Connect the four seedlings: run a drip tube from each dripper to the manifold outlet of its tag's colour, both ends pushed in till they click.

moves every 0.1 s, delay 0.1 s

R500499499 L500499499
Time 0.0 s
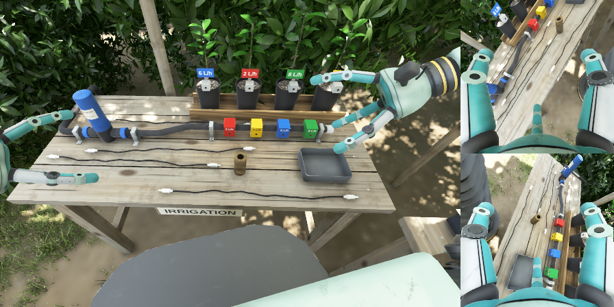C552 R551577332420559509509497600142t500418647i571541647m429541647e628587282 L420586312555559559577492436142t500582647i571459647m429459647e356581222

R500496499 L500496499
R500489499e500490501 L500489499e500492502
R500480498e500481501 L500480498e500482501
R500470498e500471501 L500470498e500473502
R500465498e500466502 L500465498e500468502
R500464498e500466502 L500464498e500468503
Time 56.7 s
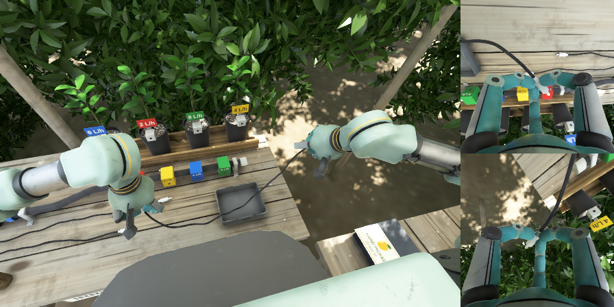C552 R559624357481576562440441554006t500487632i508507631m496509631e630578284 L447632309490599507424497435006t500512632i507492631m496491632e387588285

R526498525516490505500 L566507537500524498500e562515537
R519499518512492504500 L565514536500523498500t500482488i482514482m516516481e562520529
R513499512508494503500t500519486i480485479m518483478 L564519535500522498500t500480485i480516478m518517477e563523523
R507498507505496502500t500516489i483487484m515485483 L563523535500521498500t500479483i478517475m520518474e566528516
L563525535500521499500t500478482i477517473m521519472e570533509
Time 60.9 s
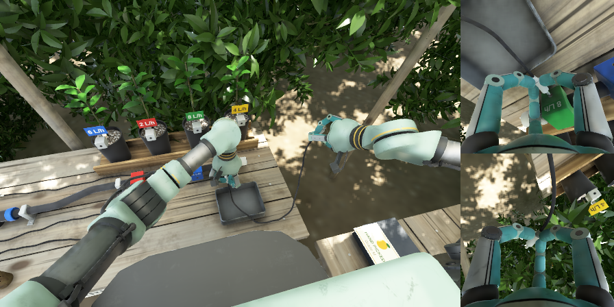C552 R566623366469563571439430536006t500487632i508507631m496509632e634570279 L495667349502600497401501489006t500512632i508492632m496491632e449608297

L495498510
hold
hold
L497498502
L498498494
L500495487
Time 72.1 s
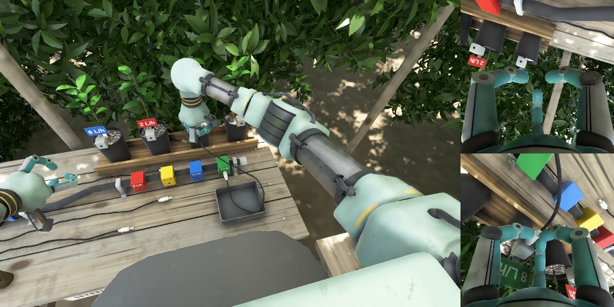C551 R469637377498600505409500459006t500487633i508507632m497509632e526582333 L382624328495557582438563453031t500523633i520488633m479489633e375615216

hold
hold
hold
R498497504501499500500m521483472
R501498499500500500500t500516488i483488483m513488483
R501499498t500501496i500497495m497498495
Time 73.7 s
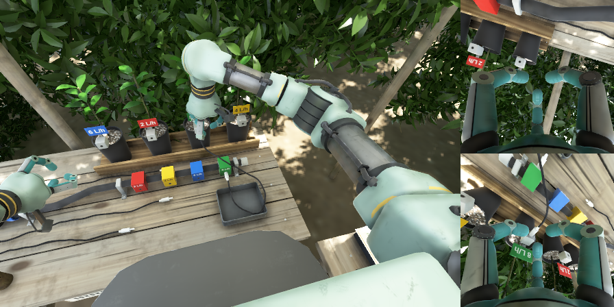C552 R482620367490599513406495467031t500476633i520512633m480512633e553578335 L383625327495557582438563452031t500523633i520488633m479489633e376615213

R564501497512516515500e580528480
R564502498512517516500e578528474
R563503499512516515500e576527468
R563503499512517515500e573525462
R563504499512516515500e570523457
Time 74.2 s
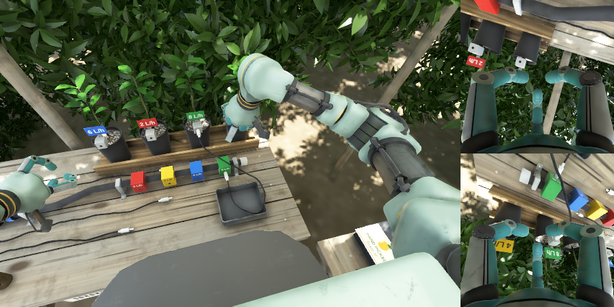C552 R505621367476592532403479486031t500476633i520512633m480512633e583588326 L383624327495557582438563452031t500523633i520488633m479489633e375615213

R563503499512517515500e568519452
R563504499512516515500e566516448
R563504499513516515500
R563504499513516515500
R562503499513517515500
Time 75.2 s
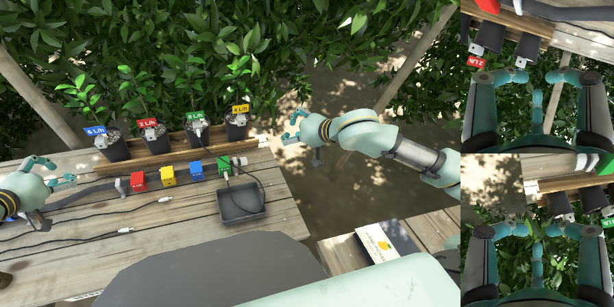C552 R548624369467565568417445512031t500476633i520512633m480512633e623590289 L383624327495557582438563452031t500523633i520488633m479489633e375615214

R527501498506507507500
R520500499505505505500
R512499499
hold
hold
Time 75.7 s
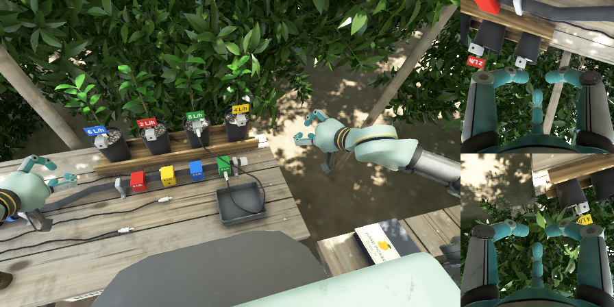C552 R558624369468557575423437515031t500476633i520512633m480512633e630585279 L383624327495557582438563452031t500523633i520488633m479489633e375615214

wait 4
R499499499
hold
hold
hold
B500501500
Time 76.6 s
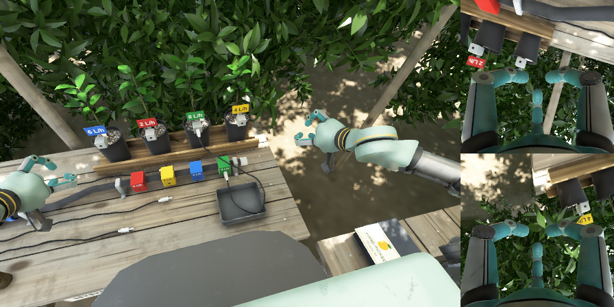C552 R558624369468557575423437515031t500476633i520512633m480512633e630585279 L383624327495557582438563452031t500523633i520488633m479489633e375615214

B501508500
B502521500
B503537500
B504549500
R492496497 B505557500
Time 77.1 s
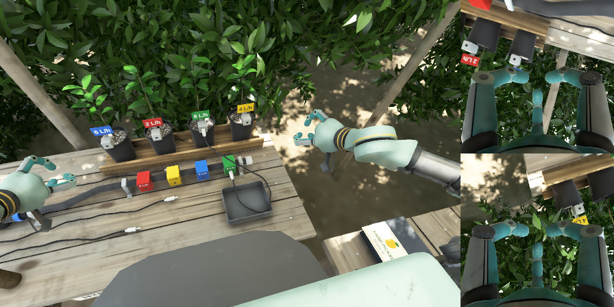C552 R556625369467557575424437515031t500476633i520512633m480512633e627586279 L381624327495557582438562452031t500523633i520488633m479489633e372615213

B505559500
B505556500
B504547499
B503534499
B501519500
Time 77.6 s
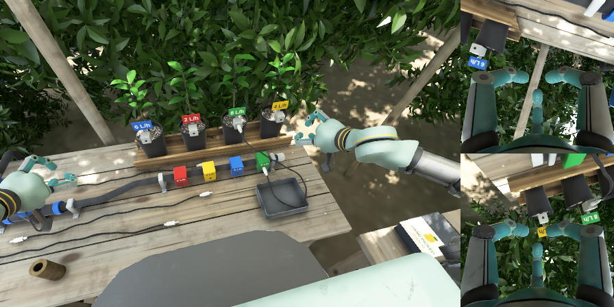C552 R559624369468557575423438515031t500476633i520512633m480512633e635585280 L384625327496557582439563453031t500523633i520488633m479489633e380615215

hold
hold
hold
hold
hold
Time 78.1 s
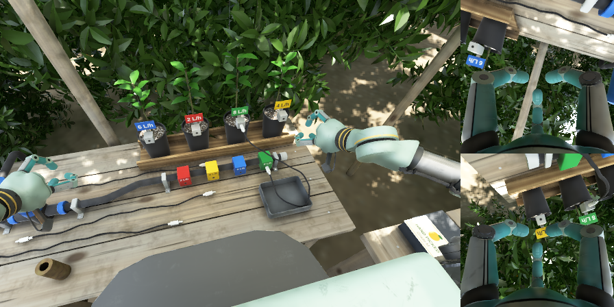C552 R558625369468557575424437515031t500476633i520512633m480512633e629585279 L382624327495557582438563453031t500523633i520488633m479489633e374615214

hold
hold
hold
hold
L501498498
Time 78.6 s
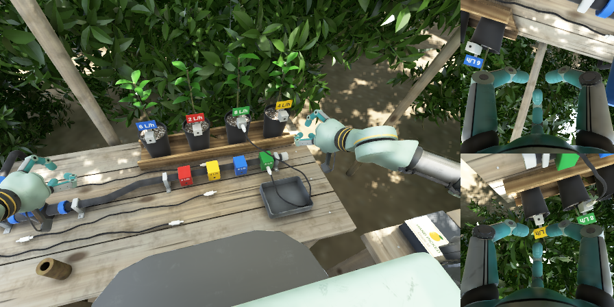C552 R558624369468557575423437515031t500476633i520512633m480512633e630585279 L383624327495557582438563452031t500523633i520488633m479489633e375615214

L496500494498497499500
L491503488495494498500
L484506480491489496500
L480508474488486495500
L476510469485483493500
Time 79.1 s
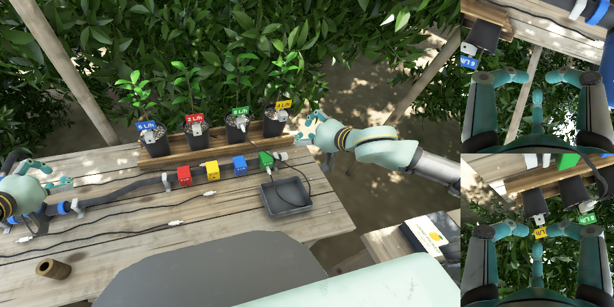C552 R558624369468557575423437515031t500476633i520512633m480512633e630585279 L379626323490563577445561443031t500523633i520488633m479489633e373613212

L473510467484481493500
L471511467483480493500
L469512468483480493500e485477497
L467513470483480493500e485477500
L465513473483480492500e486478503
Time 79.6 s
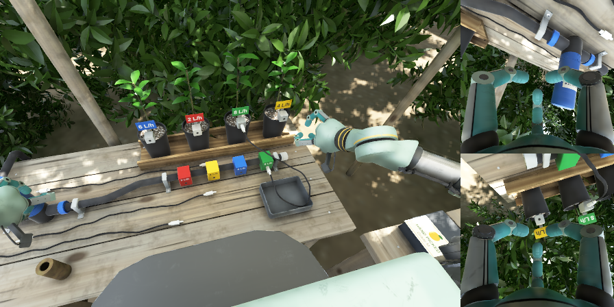C552 R558624369468557575423437515031t500476633i520512633m480512633e630585279 L368631310480579558468550420031t500523633i520488633m479489633e368604210

L461514477483480493500
L458515481483481493500
L454516487483481493500
L451518491484481493500
L451522494485481493500e497499531
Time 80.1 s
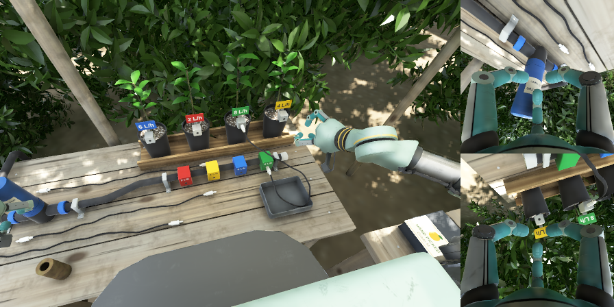C552 R558624369468557575423437515031t500476633i520512633m480512633e630585279 L352638303477592533494532406031t500523633i520488633m479489633e363596214

L455527496486483494500e502507532
L467532497490488495500e507514527
L480533498493493497500e509517519
L491529498
L497523498
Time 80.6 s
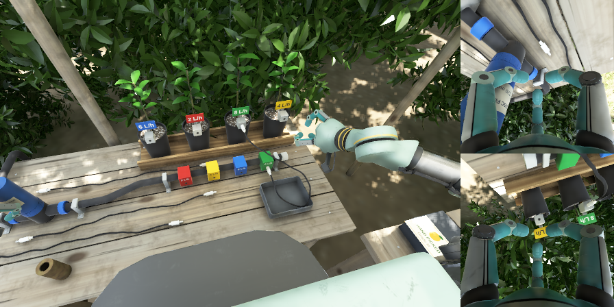C552 R558624369468557575423437515031t500476633i520512633m480512633e631585279 L339650302479596517511519403031t500523633i520488633m479489633e365600223

L500514499
L500507499
hold
hold
hold
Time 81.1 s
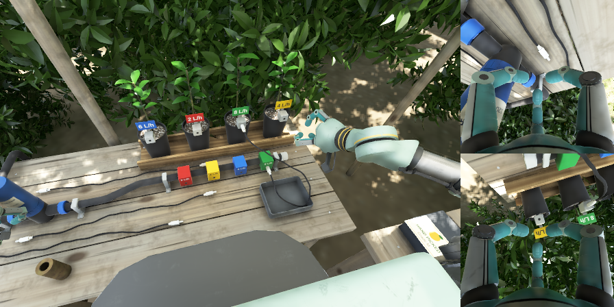C552 R558624369468557575423437515031t500476633i520512633m480512633e630585279 L339654302479596516512519402031t500523633i520488633m479489633e366602223

hold
hold
hold
L499499499
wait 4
L502510498500498500500
L503522497500497500500
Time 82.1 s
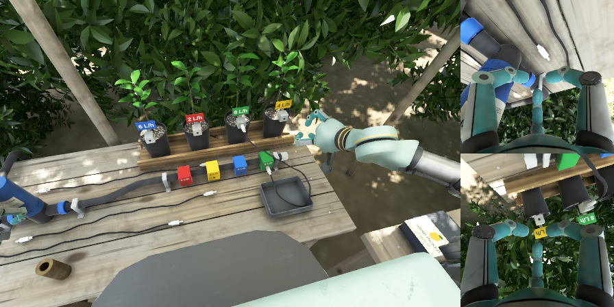C552 R558624369468557575423437515031t500476633i520512633m480512633e630585279 L338654302479596516511519402031t500523633i520488633m479489633e366602223

L504533496500496500500
L504537496501496500500
L503535497
L503532497501498501500
L502527498
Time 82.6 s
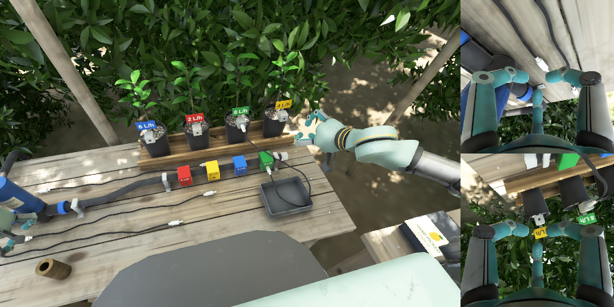C552 R558624369468557575423437515031t500476633i520512633m480512633e630585279 L340666301478596516516519403031t500523633i520488633m479489633e370608223

L501522499500499501500
L501516499
L501512499
L500506499500500500500
hold
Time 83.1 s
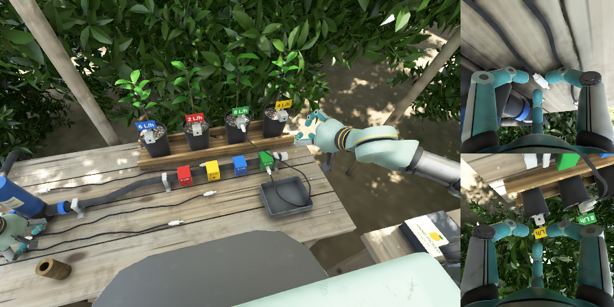C552 R558624369468557575423437515031t500476633i520512633m480512633e630585279 L340674301477596515517519403031t500523632i520488633m479489633e372611224

hold
hold
R490500496497503500500 Lt500497501i496502500m504502500
R479502493495506500500 Lt500496501i496503500m505502500
R463505488490510500500 Li496503500m505502500
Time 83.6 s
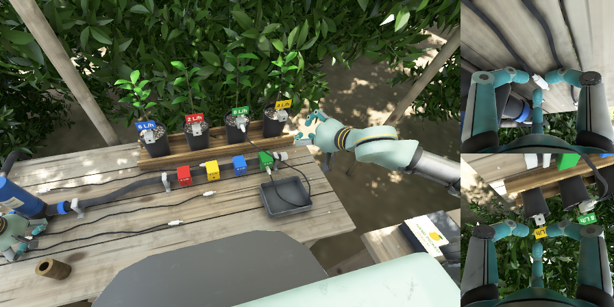C552 R557624369468558575424437516031t500476633i520512633m480512633e629588280 L339674301477596515517519403027t500522633i518489633m481490633e372611224

R452508485487514499500 Lt500495500i495503500m505503500
R442509482484516499500 Li495503500m505503500
R437509481483518499500 Lt500495500i495503500m505503500
R434509480483519498500 Lt500495499i495503499m505503499
R433508479483519498500 Lt500500499i495503499m505503499
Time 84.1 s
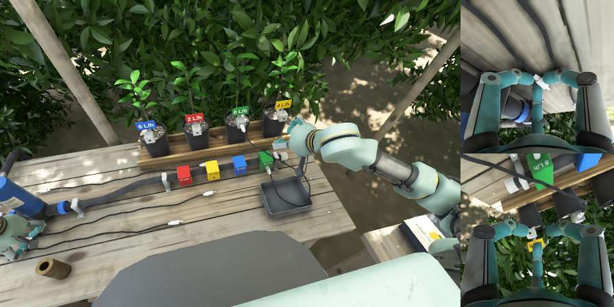C552 R541628364480570569428442538031t500476633i520512633m480512633e613604292 L339674301477596514517518403015t500518633i512493633m488493633e372611225

R432509479483519498500 Li495503499m501501499
R431508479483519498500e409510550 Lt500495497i495503496m505504495
R429509479484518498500e419485555 L501499499t500486492i485509486m515509486
R429509479485518498500e428461559 L501496499t500479486i478513476m523514476
R430510479485517498500e433446558 L501493500t500477483i477514473m523516473
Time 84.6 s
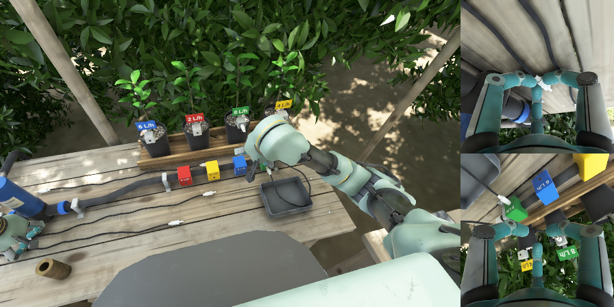C552 R512634354498585552442457569031t500476633i520512633m480512633e574610316 L340674300478596515517519403007t500517632i507495631m494494631e372611224

R431511478485517499500e432441551 L501489500i477514474m521516475
R432511478485517499500e428449538 L501485500t500479485
R433511477486516499500e425466522 L501481499t500479485i476515474m521517474
R433511477486516500500e423482508 L501477498t500479485
R433512477487514500500e423495496 L500476498
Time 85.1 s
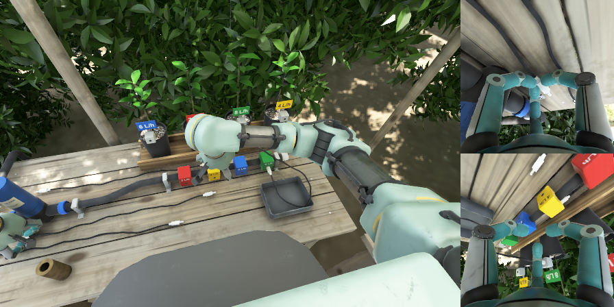C552 R489638346508593536456471585031t500476633i520512633m480512633e553594329 L340671300478596515517519403005t500515631i507494631m496492631e372610223

R437517479488513500500 L497474497
R446522482490511500500 L494475496t500478484i475516473m521518473e494491500
R463528487493508501500 L490476494
R479531491 L488480492
R492528495 L486483491
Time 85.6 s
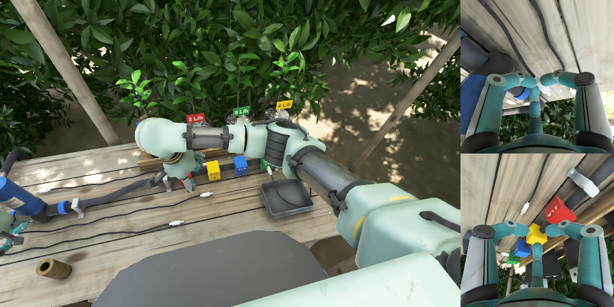C552 R466646339514597519472485595031t500476633i520512633m480512633e528594326 L339663300478596516517519403005t500514631i507494632m497492631e369606222

R498521497 L486486491i475516472m522519472
R501513499500500500500 L485489491
L485491491
L487493492
R501500499 L488493492
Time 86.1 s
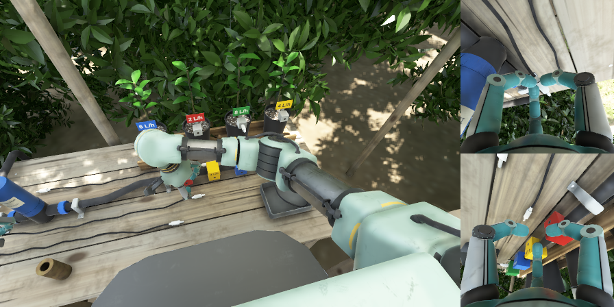C552 R463654338514597517473487595031t500476633i520512633m480512633e526601322 L332658296478596515517519403005t500514632i507494632m497492632e366601219

L490493493
L491493493
L493494495
L495495496
L496496497
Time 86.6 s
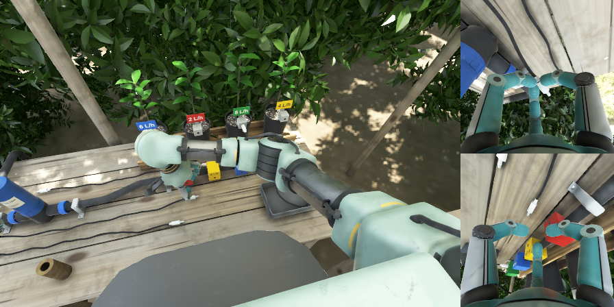C552 R463655338514597517473487595031t500476633i520512633m480512633e526601322 L328656294478596515517519403005t500514632i507495632m497492632e365599218

hold
L499497497
hold
L500498498
hold
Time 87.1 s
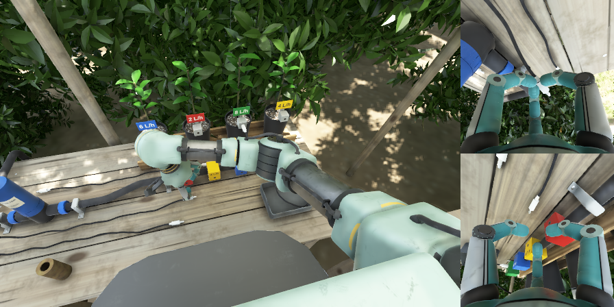C552 R463655338514597517473487595031t500476633i520512633m480512633e526601322 L327656293478596515517519403005t500514632i508495632m497492632e365599218

L500498499
hold
hold
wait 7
R498510497500499501500
R496522495500497501500
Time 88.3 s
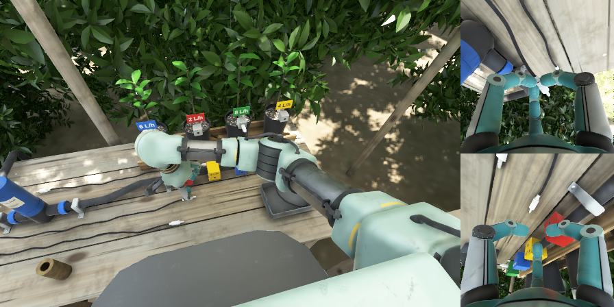C552 R463654338514597517473487595031t500476633i520512633m480512633e526601322 L327656293478596515517519403005t500514632i508495632m498492632e365599218

R494533493500496501500e492526480
R493536492500496500500
R495535493500497500500
R497531495
R499527497
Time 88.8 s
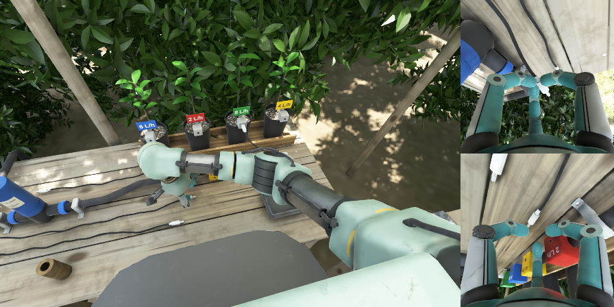C552 R461667336513598518470487594031t500476633i520512633m480512633e523610315 L327656293478596515517519403005t500514632i508495632m498492632e365599218

R500522498501499501500
R501517499
R501512499
hold
R501503499500500500500
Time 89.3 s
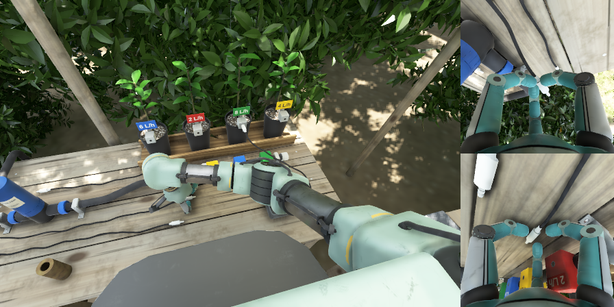C552 R460675335512598518469486594030t500477632i520512633m480512633e523612313 L327655294478596515517519403005t500514632i508495632m498492632e365599218

Rt500500501
hold
Rt500499502i500499500
R502501499
hold
hold
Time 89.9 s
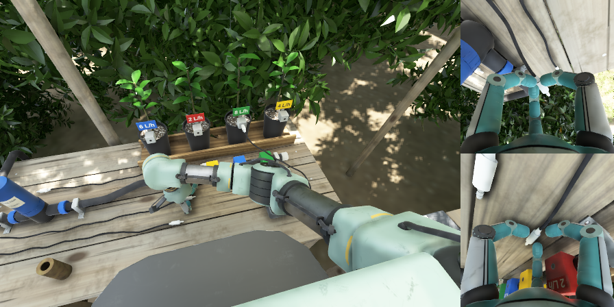C552 R460675336512598518468487594029t500478632i520511632m480512633e522612313 L327656294478596515517519403005t500514632i508495632m498492632e365599219

Rt500498503
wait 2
Rt500497503
hold
Rt500497504
Rt500503502i496498500m504497500
Rt500503501
Rt500504500i496498500m504497500
Rt500503501i496498500m505497500
Rt500502501i496498500
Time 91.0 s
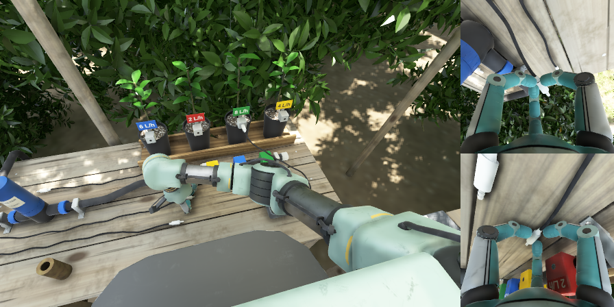C552 R460675336512598518468487594019t500483632i516509632m485509633e522613313 L327656294478596515517519403005t500514632i508495632m498492632e365599219

Rt500502501i496498500m505497500
Rt500497501i496498500m500500499
Rt500498501i500499500m501499499 Lt500478483i474516471
Rt500506497i491494493m511493492
Rt500515491i482489483m521488482
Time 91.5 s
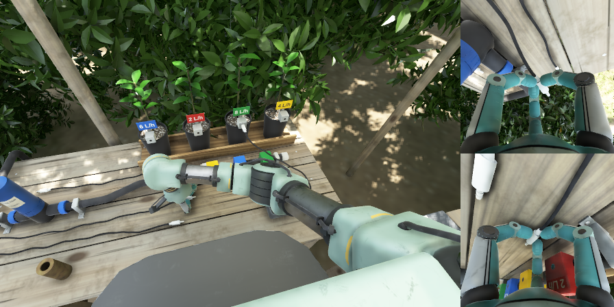C552 R460675335512598518469487594013t500483631i511507632m488507632e523613313 L327656294478596515517519403005t500514632i508495632m498492632e365599218

Rt500521485i476486474m525485473
Ri478486477m522485476
R501495500t500517489i481487481m516485481 L506496499500501500500
R501485499t500514493i484489487m513487487 L516493500499505500500
R504471500t500514492i483488486m513487486 L530489502499509500500
